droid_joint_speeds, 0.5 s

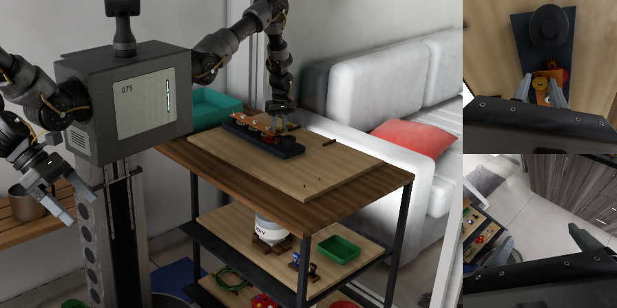R joints 1 145 -38 141 15 4 -84, 408 -393 367, 62 34 -71, 60 -78 15, 110. L joints 0 116 -95 103 4 14 -119, 48 716 96, 0 0 -100, -46 -89 0, 34. Torso joints 772. Base. Camera 1281 -852 943, -62 65 -44, 72 69 0

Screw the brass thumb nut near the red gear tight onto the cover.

[0.00, 0.00, 0.00, 0.00, 0.00, 0.00, 0.00, 0.00, 0.40, 0.01, -0.11, -0.01, -0.30, 0.00, 1.95, 0.69, 0.001, 0.000, 0.000, 0.000]
